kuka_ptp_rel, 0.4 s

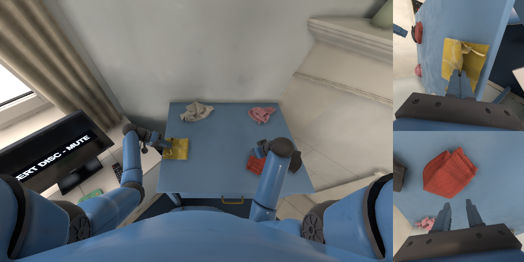R joints 19 -7 131 7 -103 -36, 425 -307 274, 37 0 -93, -32 94 -13, 36. L joints 15 14 79 51 -107 -9, 500 159 202, -5 -79 -62, 4 61 -79, 5. Torso joints 639. Base. Head 0 56. Camera 101 0 948, 56 0 -83, 0 -100 0

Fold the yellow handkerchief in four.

R: PTP_REL {A1 -0.12, A2 0.02, A3 0.01, A4 -0.08, A5 -0.02, A6 0.09}
L: PTP_REL {A1 1.70, A2 1.13, A3 -4.12, A4 3.23, A5 -0.39, A6 -2.12}
L: GRIP(6.8)
